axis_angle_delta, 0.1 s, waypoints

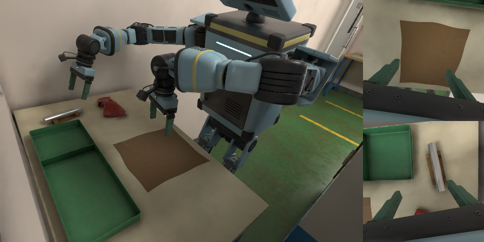R 573 -406 993, 33 7 -94, 19 -98 -1, 99. L 424 15 1043, 0 0 -100, -11 -99 0, 100. Base. Camera 790 492 1465, -58 -60 -55, -77 62 15

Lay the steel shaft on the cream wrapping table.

right position: 1.6 -1.2 -2.0; rotation: -0.26 -0.96 -0.11 0.1; gripper: 8.6
left position: -0.9 2.0 -1.0; rotation: 0.00 0.00 -1.00 12.0; gripper: 8.9
base: 0.0 0.0 0.0
